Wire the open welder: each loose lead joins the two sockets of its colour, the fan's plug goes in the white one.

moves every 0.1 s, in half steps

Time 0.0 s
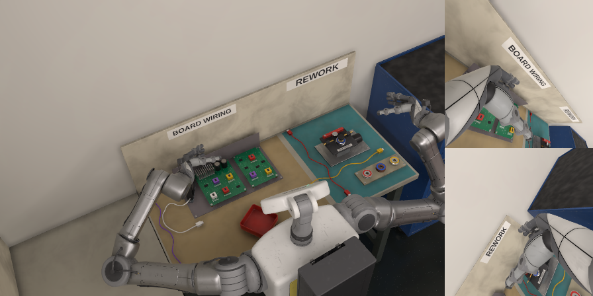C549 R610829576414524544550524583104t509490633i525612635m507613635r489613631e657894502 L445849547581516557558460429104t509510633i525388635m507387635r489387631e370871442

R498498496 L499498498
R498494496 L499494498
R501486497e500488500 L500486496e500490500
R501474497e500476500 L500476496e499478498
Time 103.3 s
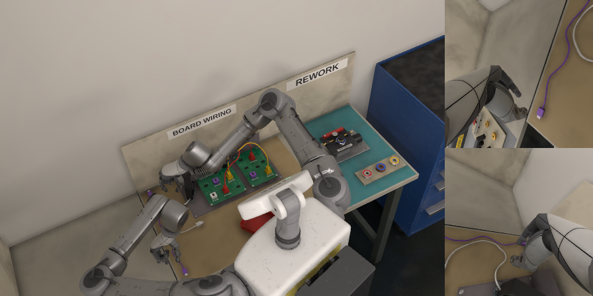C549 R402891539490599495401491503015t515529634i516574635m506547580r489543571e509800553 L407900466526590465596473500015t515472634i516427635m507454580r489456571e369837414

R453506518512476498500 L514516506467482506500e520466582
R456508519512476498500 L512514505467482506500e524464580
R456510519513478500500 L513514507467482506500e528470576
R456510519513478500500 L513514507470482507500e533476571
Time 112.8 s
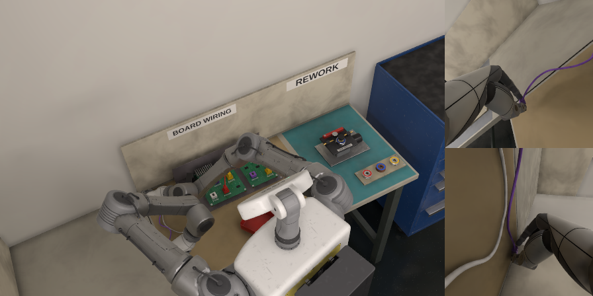C549 R376916551463557573410500455009t516534634i517570635m506547580r489543571e488836537 L414906468504600491592500539002t516463634i517438635m507451567r489454560e386797451

Rt500503500i500496500 Lt506463482
Rt500503500i500496500 Lt506463482
Rt500503500i500496500 Lt505463482
Rt500503500i500496500 Lt505463482
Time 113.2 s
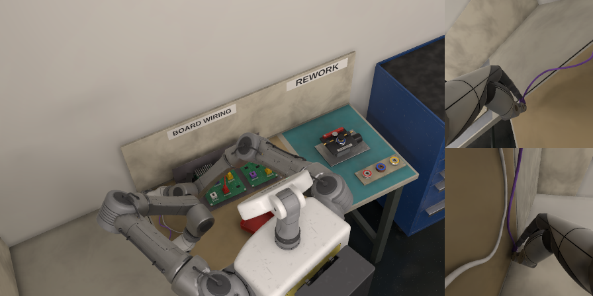C549 R376916551463557573410500455004t516536634i517566636m506547580r489543571e488836537 L414906468504600491592500539002t516463634i517437635m507452567r489454560e386797451

Rt500506498i501493498m500500499 Lt505464482
Rt502521492i504479492m500500497r500500497 Lt505464482
Rt504533484i507468483m500500496 Lt505464482
Rt504536482i507466481r500500497 Lt505464482i507535481
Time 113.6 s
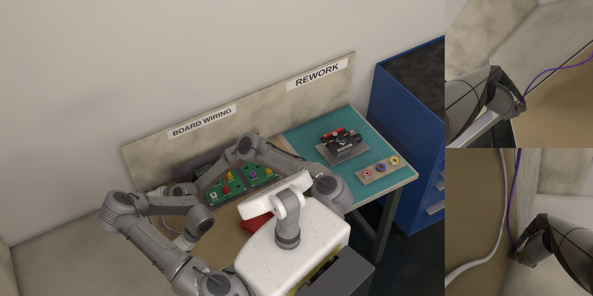C549 R376916551463557573410500455001t517538633i517564635m506547577r489544568e488836537 L414906468504600491592500539002t516462634i517437635m507452567r489454560e386797451

Rt504536482i507465481m500500497r500500497 Lt505464482
Rt504536483m500500497r500500497 Lt505464482
Rt504535483m500500497r500500497 Lt506464482
Rt504536482m500500497r500501497 Lt506464482
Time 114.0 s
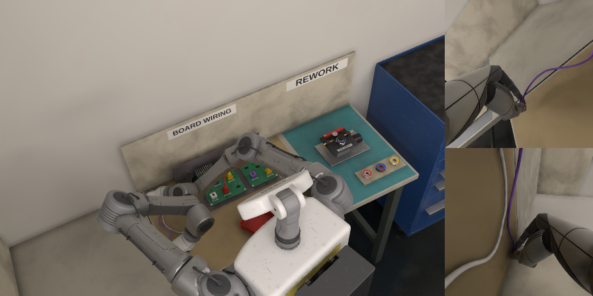C549 R376916551463557573410500455001t517538634i517564635m507547574r489544565e488836537 L414906468504600491592500539002t516462634i518437635m507452567r489454560e386797451

Rt504536482i507466482m500500497r500501497 Lt506464482
Rt504536482m500500497r500501497 Lt506464482
R502492499t504536482m500500497r500501498 Lt506464482
R504484498498502501500t504536482m500500497 L502498499502502499500t506464482
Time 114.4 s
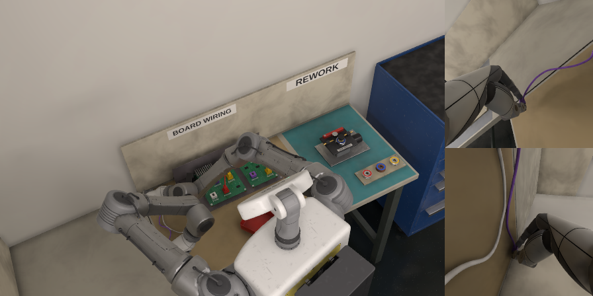C549 R376915551464557573410500456001t517539634i517564635m507548570r489545561e488836538 L414906468504600492592500539002t516462634i518437635m507452567r489454560e386797451

R509470500496504502500t504536482m500501497r500502499 L501494502504504500500t506464482
R518456504493506504500t504536482e510464520 L500486504504506500500t506464482
R538446512488508504500t504536482 L499472512504510500500t506464482
R556440516485510506500t504536482 L497458520506514499500t506464482
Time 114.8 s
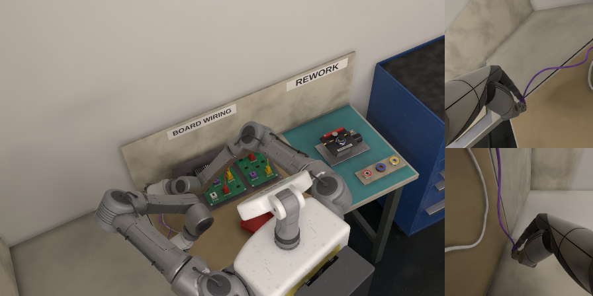C549 R382906552466562571408495460001t517539634i517564635m507549568r489547560e492828543 L414902470504600495595498533002t516462634i518437635m507452567r489454560e386794450

R570434522483514507500t504536482 L494446528508516498500t506464482
R578432525483514507500t504536482e566444544 L493440531507516496500t506464482
R583432525481514507500t504536482 L491438530508516498500t506464482
R584432526480514506500t504536482 L491438530510516497500t506464482e497448472
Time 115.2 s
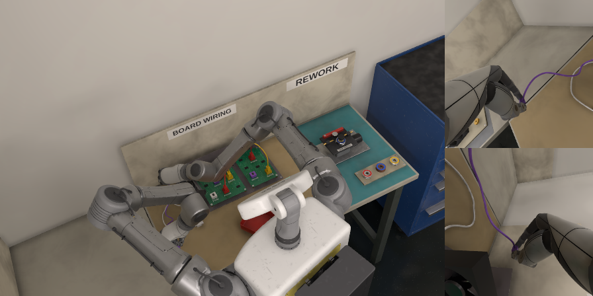C549 R399891557469569565405484472001t517539634i517564635m507549568r489547560e508816553 L412889477505600500598495520002t516462634i518437635m507452567r489454560e385782445

R584434526480514506500t504536482 L492440531510516497500t506464482e499448471
R584432526483514507500t504536482 L492438531508516498500t506464482e498452470
R585432525483514507500t504536482 L492438531508516498500t506464482
R585432525480516506500t504536482 L489438531510516497500t506464482
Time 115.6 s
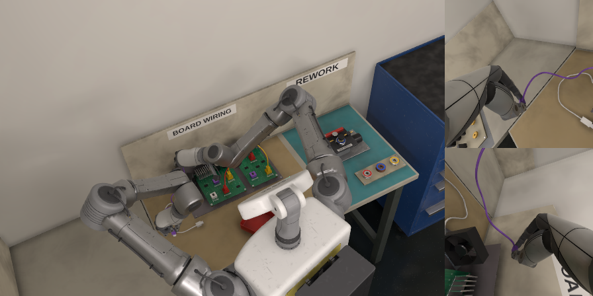C549 R418877563472576558404477484001t517539634i517564635m507549568r489547560e529805559 L410876485508600506599492508002t516462634i518437635m507452567r489454560e384771438

R584434526480516506500t504536482e591452506 L489440531510518497500t506464482
R581434525480514506500t504536482e590450500 L491438530510518497500t506464482
R583434525480514506500t504536482e594452494 L491438530510516497500t506464482
R584434524481514507500t504536482e597456488 L493442533510516497500t506464482
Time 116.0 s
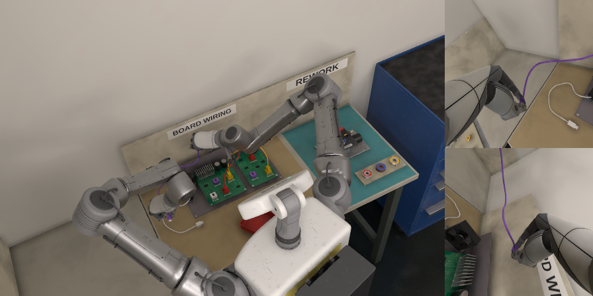C549 R436863568473583550405470499001t517539634i517564635m507549568r489547560e550794559 L408863492511599511599489494002t516462634i518437635m507452567r489454560e383764430

R585442521481516507500t504536482 L497448542510518497500t506464482i507535481
R583452517479518507500t504536482 L503456553510520497500t506464482
R582468511475518508500t504536482 L510470567512522496500t506464482
R584480501473520509500t504536482 L519482580513524495500t506464482
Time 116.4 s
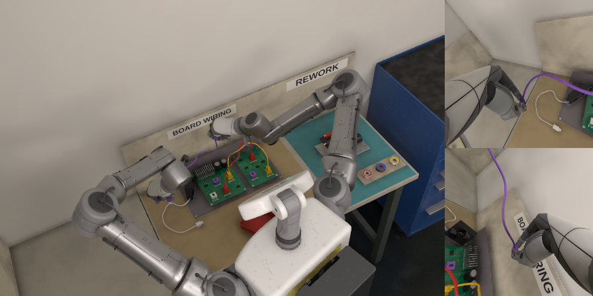C549 R454855571474589538408465517001t517539634i517564635m507549568r489547560e571788554 L409854506516597516597487477002t516462634i517437635m507452567r489454560e383762428

R587488493471522509500t504536482 L526488588514524497500t506464482
R587490486471522509500t504536482 L528492592516524496500t506464482e513520543
R589492485472522510500t504536482 L528494593516526496500t506464482
R588490483472522510500t504536482 L528494593515526494500t506464482
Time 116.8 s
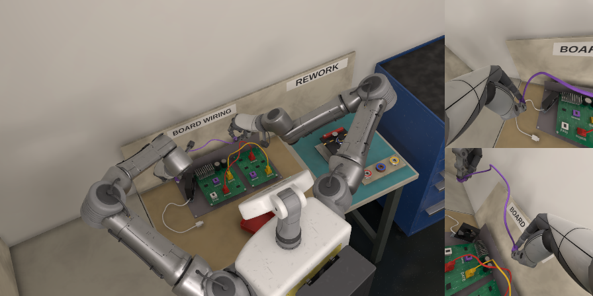C549 R474853568471593523415464540001t517539634i517564635m507549568r489547560e591787546 L416852527523595521590488458002t516462634i517437635m507452567r489454560e386766436

R588492483472520510500t504536482 L528494593515526494500t506464482
R586494482472520510500t504536482 L528496592516526496500t506464482
R582498484471522509500t504536482 L529500591516526496500t506464482
R572506487472520508500t504536482 L529508582515524494500t506464482
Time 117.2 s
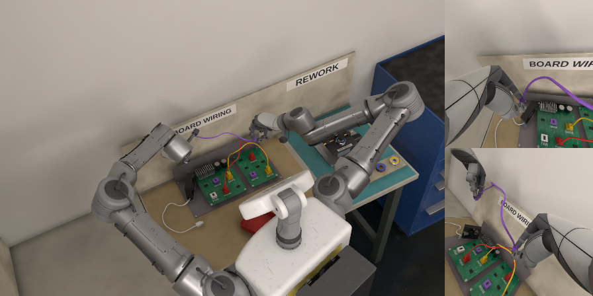C549 R492852564466594507426469560001t517539634i517564635m507549568r489547560e609785532 L422852548530592525579490440002t516462634i517437635m507452567r489454560e389774445

R553524488473518509500t504536482 L530526566515522494500t506464482
R530544489475518508500t504536482 L532546549515522494500t506464482
R504566495477518508500t504536482 L534568530513520495500t506464482e506556529
R487582500477516508500t504536482 L535584515512518496500t506464482
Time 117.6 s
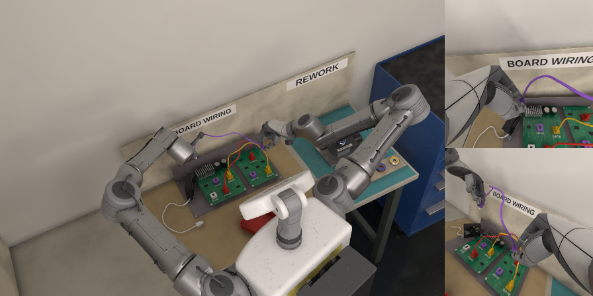C549 R497864563460591495438476574001t517539634i517564635m507549568r489547560e612786529 L430863558537589528568494427002t516462634i517437635m507452567r489454560e390785452

R480588501479516507500t504536482e456532554 L536590508512518496500t506464482
R480588501479516507500t504536482e449540554 L537592506512520496500t506464482
R479586499480516508500t504536482 L538592503512520496500t506464482
R479584499480516508500t504536482 L536590504512518496500t506464482
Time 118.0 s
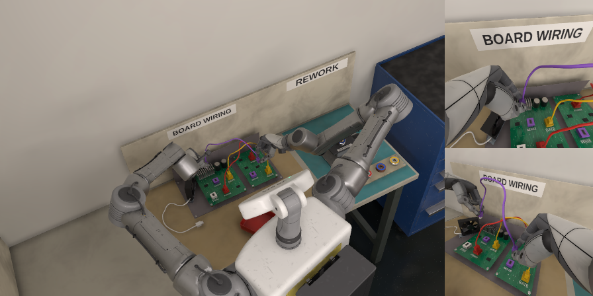C549 R492884563453587486448486584001t517539634i517564635m507549568r489547560e603795540 L438883561544585528556498417002t516462634i517437635m507452567r489454560e391799457

R479580507479516507500t504536482 L531584504510516497500t506464482
R480572513483514507500t504537482i507464481e477572525 L526574502509516495500t506464482
R483558515487510505500t504537482e485572515 L518560500507512496500t506464482
R488542515490508503500t504537482e491558509 L510544497506508499500t506464482
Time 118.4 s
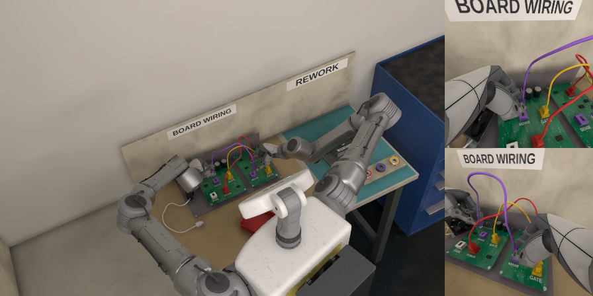C549 R487898566448583479456495590001t517539634i517564635m507549568r489547560e597809546 L443898562549583528547502412002t516462634i517437635m507452567r489454560e393813459

R490524514495506503500t505536482 L504526495504506500500t506464482
R492512511496504502500t505536482 L503514496502504499500t506464482
R497504506t505536482 Lt506464482
Rt505536482 L500500496t506464482
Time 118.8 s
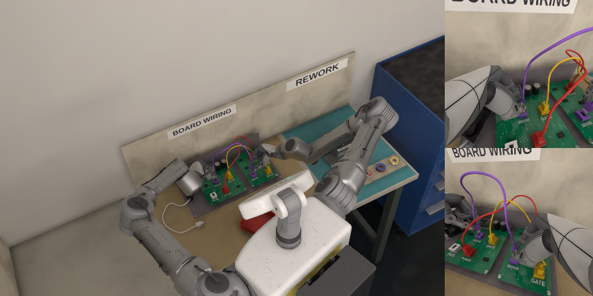C549 R486901569447582478459497591001t517539634i517564635m507549568r489547560e596814546 L443901562550582528545503411002t516462634i517437635m507452567r489454560e394817460

Rt505536482 Lt506464482
Rt505536482 Lt506464482
Rt505536482 Lt506464482
Rt505536482 Lt506464482
R498496496t505536482 L500498496t506464483
Rt505536482 L501498493t506464483
Rt505536482 Lt506464482
